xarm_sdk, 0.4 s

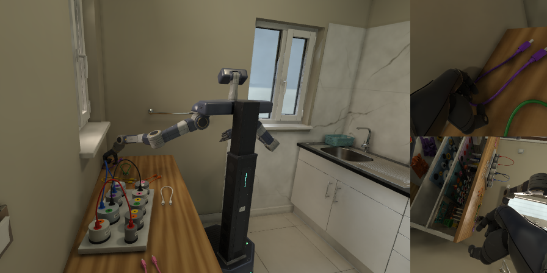R 347 -160 981, 60 58 -54, -69 72 0, 19, tips 15 23 124, 15 70 125, 7 43 74, -10 40 66, -21 39 60. L 466 704 842, 0 0 -100, -70 -72 0, 11, tips 18 -29 107, 17 -66 108, 6 -43 74, -10 -40 66, -21 -39 60. Base. Camera -1179 934 1504, 82 -50 -26, -51 -86 6
right.set_servo_cartesian([346.6, -160.3, 981.4, -179.8, 57.0, -135.8])
right.set_gripper_position(164)
right.move_thumb(15.1, 23.1, 124.1)
right.move_index(15.1, 70.5, 125.4)
right.move_middle(6.7, 43.0, 74.1)
right.move_ring(-9.9, 40.1, 66.2)
right.move_little(-21.1, 39.3, 59.6)
left.set_servo_cartesian([466.0, 704.3, 842.2, -180.0, -0.1, -44.3])
left.set_gripper_position(95)
left.move_thumb(17.7, -28.6, 106.5)
left.move_index(17.4, -65.5, 107.6)
left.move_middle(6.2, -43.2, 73.7)
left.move_ring(-10.1, -40.2, 65.9)
left.move_little(-21.5, -39.2, 59.7)
base.move(0.0, 0.0, 0.0)

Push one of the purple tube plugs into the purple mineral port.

right.set_servo_cartesian([346.8, -160.4, 981.3, -179.8, 57.0, -135.8])
right.set_gripper_position(165)
right.move_thumb(14.9, 23.3, 124.1)
right.move_index(15.1, 70.1, 125.4)
right.move_middle(6.5, 43.4, 73.6)
right.move_ring(-9.9, 40.0, 66.0)
right.move_little(-21.6, 39.4, 59.1)
left.set_servo_cartesian([471.7, 700.5, 814.9, -180.0, -0.1, -43.9])
left.set_gripper_position(97)
left.move_thumb(17.7, -28.4, 106.6)
left.move_index(17.3, -65.6, 107.6)
left.move_middle(6.2, -43.2, 73.8)
left.move_ring(-10.2, -40.3, 65.8)
left.move_little(-21.3, -39.7, 59.6)
